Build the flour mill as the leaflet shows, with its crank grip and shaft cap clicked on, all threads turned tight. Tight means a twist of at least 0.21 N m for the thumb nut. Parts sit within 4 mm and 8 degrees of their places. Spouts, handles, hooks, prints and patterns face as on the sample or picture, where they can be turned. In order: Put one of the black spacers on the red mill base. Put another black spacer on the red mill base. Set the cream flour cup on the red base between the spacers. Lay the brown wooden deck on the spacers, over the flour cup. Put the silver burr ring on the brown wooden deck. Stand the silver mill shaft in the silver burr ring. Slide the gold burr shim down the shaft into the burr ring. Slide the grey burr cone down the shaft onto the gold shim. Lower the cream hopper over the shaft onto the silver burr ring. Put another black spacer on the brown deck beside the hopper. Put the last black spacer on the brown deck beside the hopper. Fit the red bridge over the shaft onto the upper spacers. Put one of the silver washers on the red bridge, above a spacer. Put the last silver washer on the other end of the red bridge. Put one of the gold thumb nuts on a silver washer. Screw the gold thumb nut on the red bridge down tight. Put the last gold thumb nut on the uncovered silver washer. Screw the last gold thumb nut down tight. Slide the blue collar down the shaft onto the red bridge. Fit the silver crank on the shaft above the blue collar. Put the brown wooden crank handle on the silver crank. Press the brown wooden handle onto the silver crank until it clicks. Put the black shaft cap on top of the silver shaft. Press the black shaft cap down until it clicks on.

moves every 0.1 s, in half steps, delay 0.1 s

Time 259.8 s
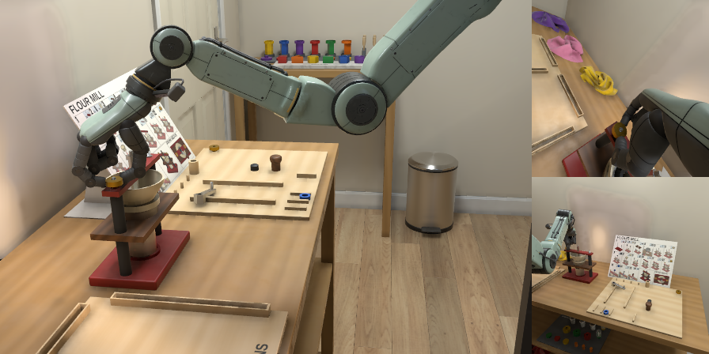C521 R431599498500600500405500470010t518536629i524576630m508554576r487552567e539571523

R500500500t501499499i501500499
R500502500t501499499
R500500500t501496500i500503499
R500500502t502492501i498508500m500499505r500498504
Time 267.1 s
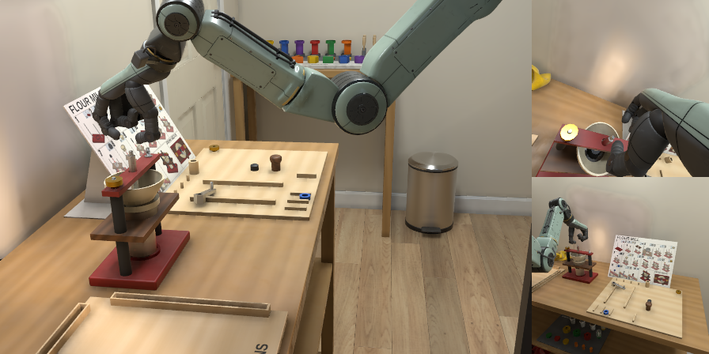C521 R436585521499600499413500550024t522527629i523587630m508552589r487548579e538571522

R514498603502508500500
R514498603500506500500
R514496605500506500500
R514496605502508500500
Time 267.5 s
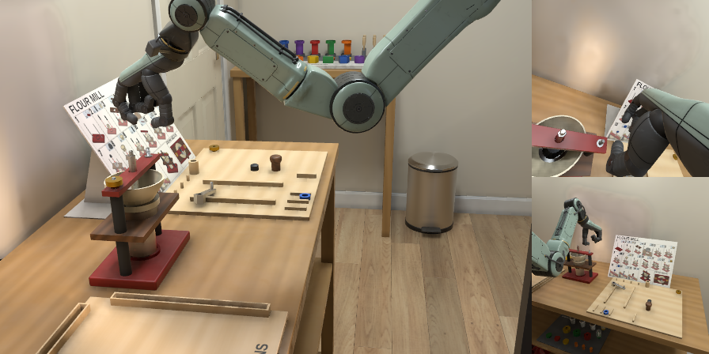C521 R439585544500600499416500554023t522527629i523587630m508552589r487548579e540573532

R516498603502508500500
R516498603500506500500
R514496605500506500500
R514496605500508500500
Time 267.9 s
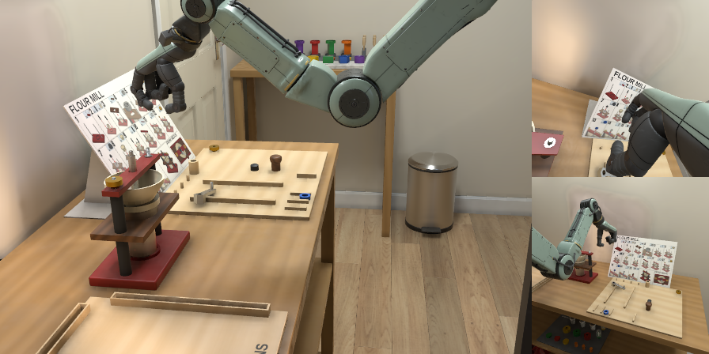C521 R442584568500600500419500559023t522527629i523587630m508552589r487548579e541573543

R514496605502508500500
R514496603502508500500
R514496603500508500500
R514498603500506500500
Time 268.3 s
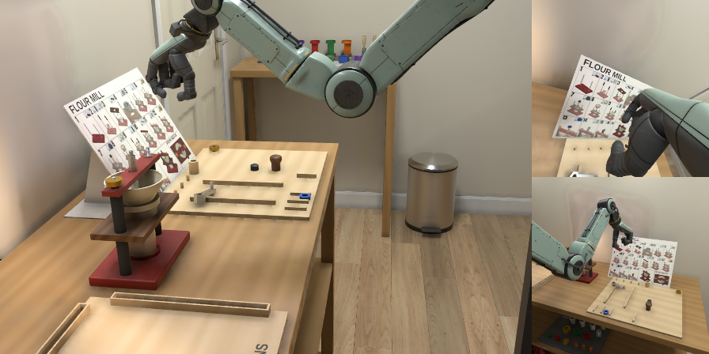C521 R446583591500600500423500563023t522527629i523587630m508552589r487548579e541571554

R514496605502506502500
R514496603502508502500
R516496603500508500500
R514494603500508500500
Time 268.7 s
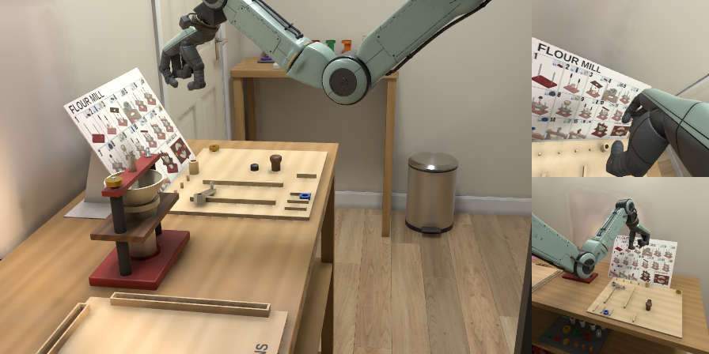C521 R449583615500600500426500567023t522527629i523587630m508552589r487548579e542568565

R514496603502508500500
R514496605502506502500
R514496603502506502500
R516496603502508500500
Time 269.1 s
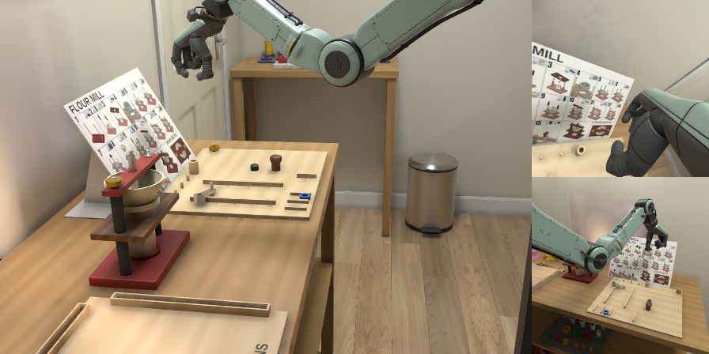C521 R452582638500600500430500571023t522527629i523587630m508552589r487548579e542561577

R514496603500508500500
R514496603500508502500
R514498599502506502500
R514504595502506502500
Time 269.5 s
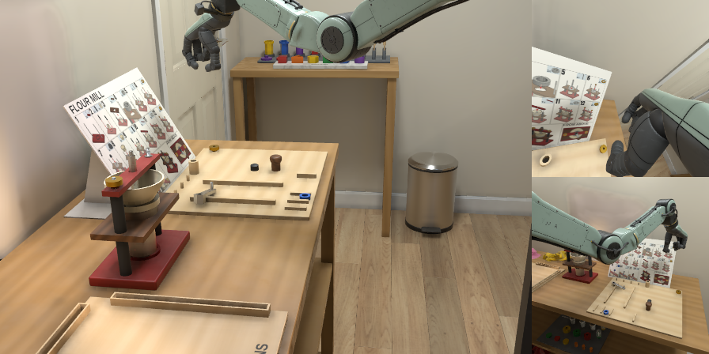C521 R456581661500600499434501575023t522527629i523587630m508552589r487548579e541550589

R511510575502506502500
R505522542
R499526514
hold
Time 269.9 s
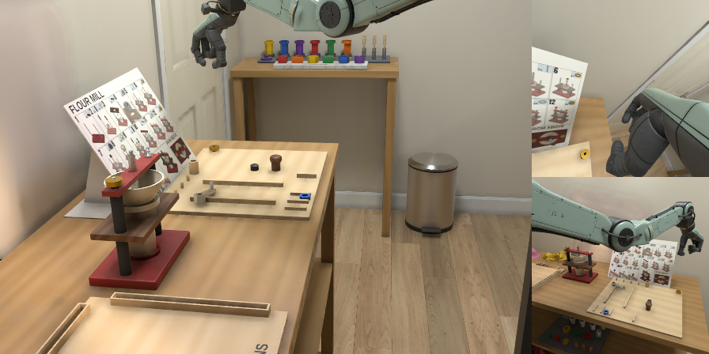C521 R458584677500600499436501577023t522527629i523587630m508552589r487548579e542539598

hold
hold
hold
R500504500
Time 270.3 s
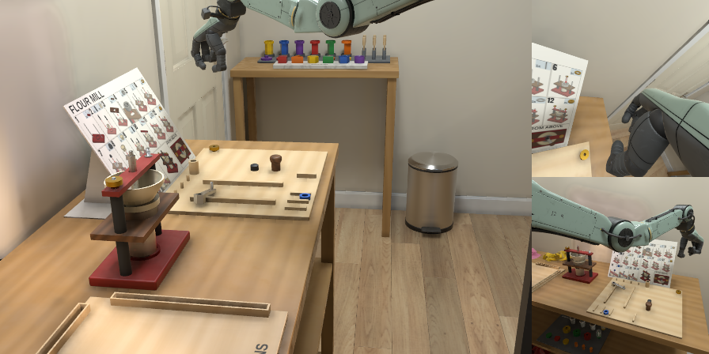C521 R458585678499600500436500577023t522527629i523587630m508552589r487548579e542540597

R500510500e498508500
R500520498e498520500
R500528500e498530500
R500538500e498536500
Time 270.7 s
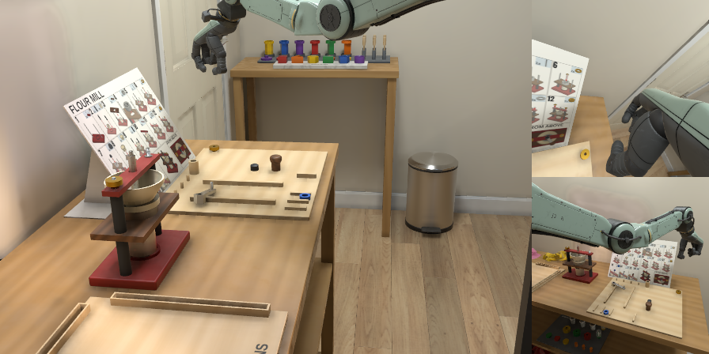C521 R458588677500600500436500577023t522527629i523587630m508552589r487548579e542542597

R500546500e500540500
R500548500e500540498
R500540500e500538500
R500536500e498538500
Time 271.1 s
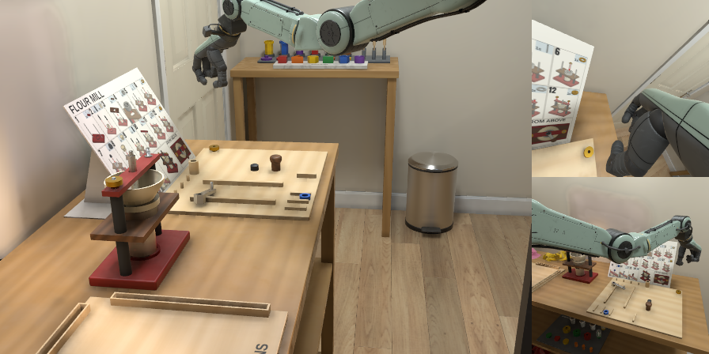C521 R458598678500600500436500577023t522527629i523587630m508552589r487548579e542550597

R500536500e498540500
R500540500e500542500
R500542500e500542500
R500542500e500540500
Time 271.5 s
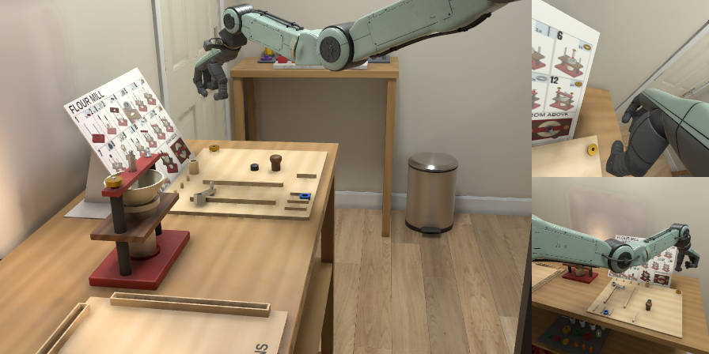C521 R458606678499600500436500577023t522527629i523587630m508552589r487548579e542559597

R500538500e500540500
R500538500e500540500
R502540500e500540500
R500538500e500538500
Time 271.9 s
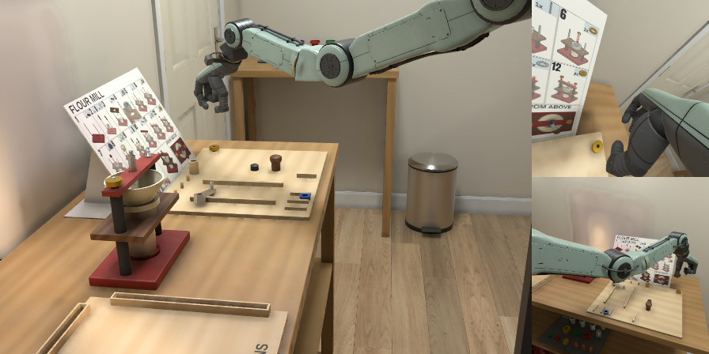C521 R458616678499600500436500577023t522527629i523587630m508552589r487548579e542568597

R500538500e498538500
R500538498e498540500
R500538500e500540500
R500538500e500540500
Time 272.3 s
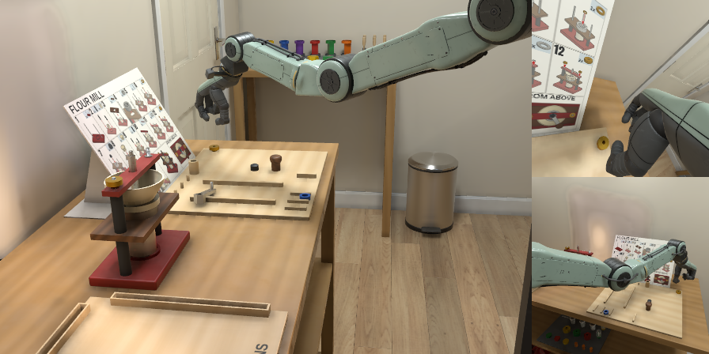C521 R458624677500600500436500577023t522527629i523587630m508552589r487548579e542577597

R500540500e500540500
R500540500e500540500
R500538500e500540500
R500530500e498538500
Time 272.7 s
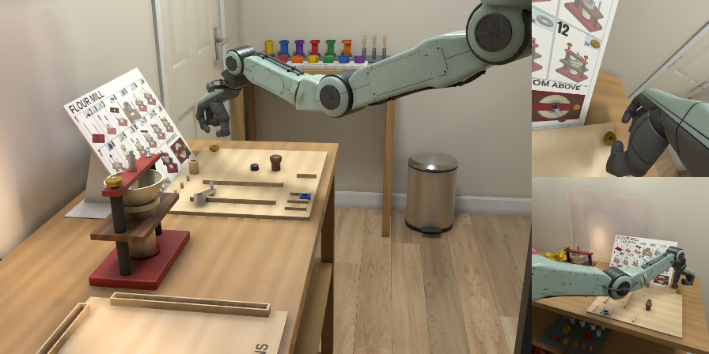C521 R458633678499600500436500577023t522527629i523587630m508552589r487548579e542586597

R502520500e498530500
R500510500e498516500
hold
hold
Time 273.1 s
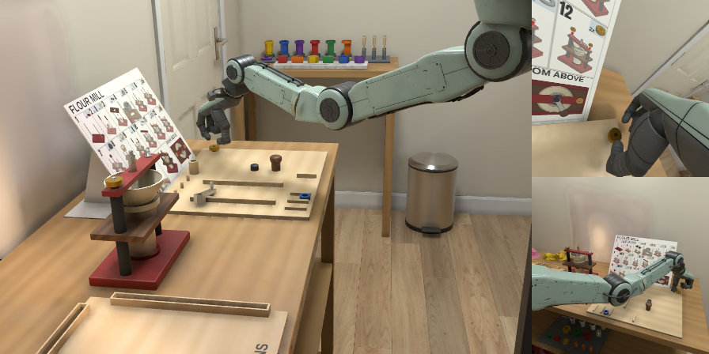C521 R458638678499600500436500577023t522527629i523587630m508552589r487548579e542592597

hold
hold
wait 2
R502512500
R502526498
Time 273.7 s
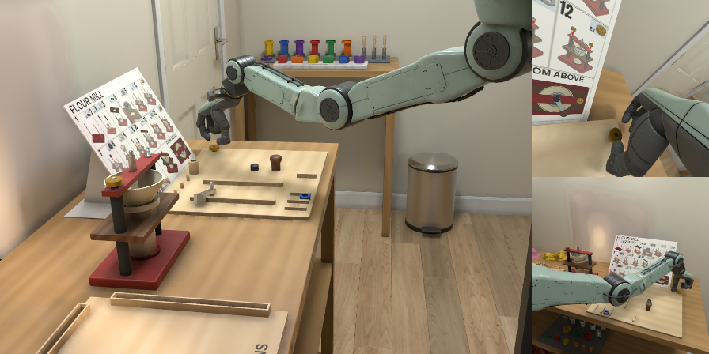C521 R458638678499600500436500577023t522527629i523587630m508552589r487548579e542592597

R502530498
R500526500
R500514500
R500504500
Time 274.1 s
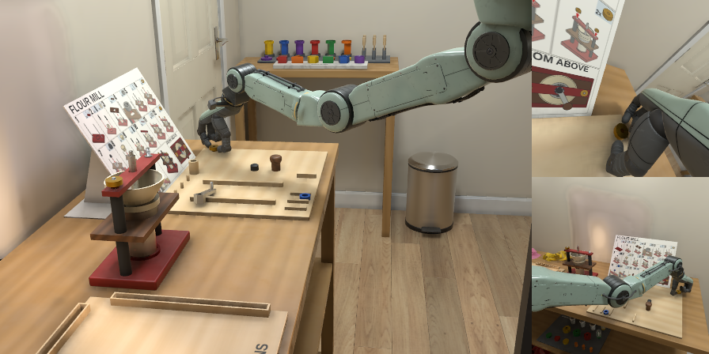C521 R458644677500600500436500577023t522527629i523587630m508552589r487548579e542594597

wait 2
Rt501501500i500499501
Rt500505500i500496501
Ri500495500
Ri500495500
Rt500502500i500495500
